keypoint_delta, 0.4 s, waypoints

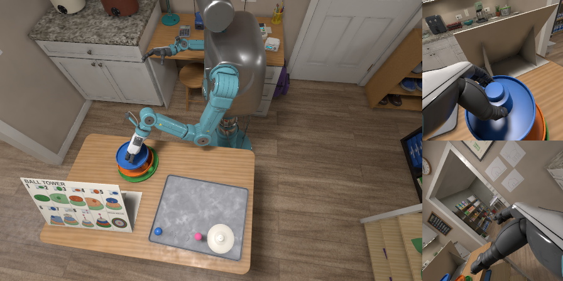R -366 839 979, -31 0 -95, -95 -3 31, 96, tips 15 -12 123, 21 106 124, 4 106 125. L -421 912 437, -48 87 6, 13 0 99, 52, tips 15 -13 125, 22 -80 125, 4 -81 125. Base. Camera 1075, -3 88 48, 100 4 0

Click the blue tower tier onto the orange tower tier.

R500500500 L485519503501499494498500524t503458488i499527494m501516496 B500500500
